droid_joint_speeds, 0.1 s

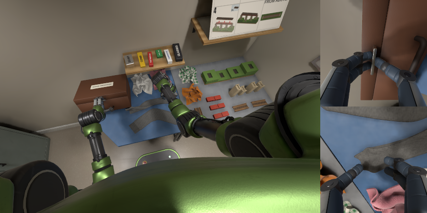R joints -12 18 66 -35 -103 -63, 539 -190 56, 0 0 -100, 30 95 0, 41, tips 0 -30 146, 12 29 147, -12 28 147. L joints 7 -14 115 4 -75 -8, 543 257 195, 91 -1 -41, -41 0 -91, 0, tips 0 8 143, 12 -9 145, -12 -9 145. Torso joints 756. Base. Camera 92 -14 939, 40 -10 -91, -24 -97 0

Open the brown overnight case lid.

[-0.04, -0.01, 0.12, 0.01, -0.14, 0.03, 0.65, 0.000, -0.011, 0.001, 0.000, 0.000, 0.000, 0.000, 0.000, 0.000, 0.00, 0.00, 0.00, 0.00, 0.00, 0.00, 1.00, 0.000, 0.000, 0.000, 0.000, -0.011, 0.011, 0.000, 0.000, 0.000, 0.000, 0.000, 0.000, 0.00]
